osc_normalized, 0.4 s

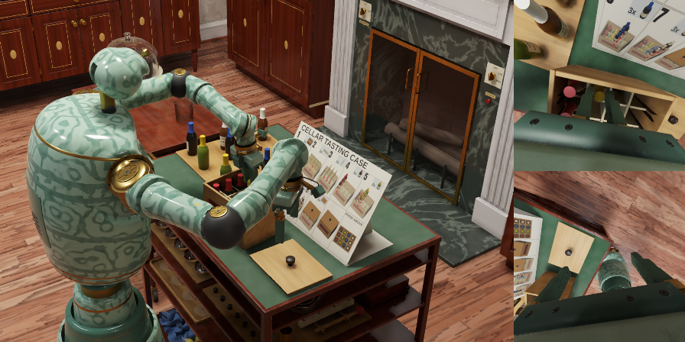R 420 -382 1040, 0 0 -100, -72 -70 0, 110. L 512 30 918, 13 3 -99, 23 -97 0, 23. Base. Camera -286 -1653 2072, 38 77 -51, 90 -44 0

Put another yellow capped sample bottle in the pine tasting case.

[0.000, 0.000, 0.000, 0.000, 0.000, 0.000, -1.00, -0.006, -0.004, 0.153, 0.000, 0.000, 0.000, 0.40, 0.000, 0.000, 0.000]
